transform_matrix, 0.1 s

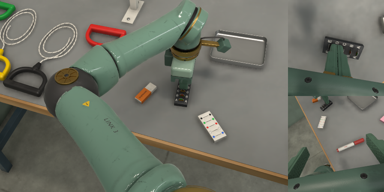R 422 -21 247, 29 68 -67, 89 -45 -8, 110. L 537 327 27, 1 0 -100, -100 -3 -1, 0. Camera -36 241 782, 55 19 -81, 24 -97 -6
right matrix: 0.356 0.890 0.286 0.422 0.576 -0.449 0.682 -0.021 0.736 -0.078 -0.673 0.247; gripper: 0.110
left matrix: 0.028 -1.000 0.005 0.537 -1.000 -0.028 -0.002 0.327 0.002 -0.005 -1.000 0.027; gripper: 0.000

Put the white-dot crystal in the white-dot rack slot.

left matrix: 0.028 -1.000 0.006 0.537 -1.000 -0.028 -0.002 0.327 0.002 -0.006 -1.000 0.027; gripper: 0.001
